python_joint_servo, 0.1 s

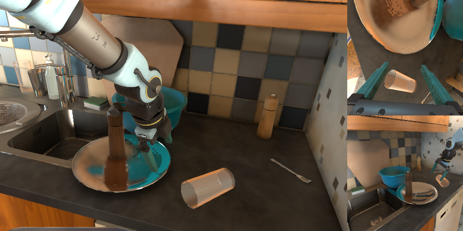R joints 88 3 26 128 3 25 79, 381 -530 126, 24 -35 -91, 54 -73 42, 80. Torso joints 631. Camera -104 -271 504, 77 -46 -44, -49 -87 5
arm.servo_j([1.537, 0.056, 0.458, 2.233, 0.054, 0.429, 1.373])
arm.gripper.move(0.080)
torso.move(0.631)

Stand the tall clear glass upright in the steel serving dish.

arm.servo_j([1.521, 0.055, 0.442, 2.246, -0.091, 0.410, 1.354])
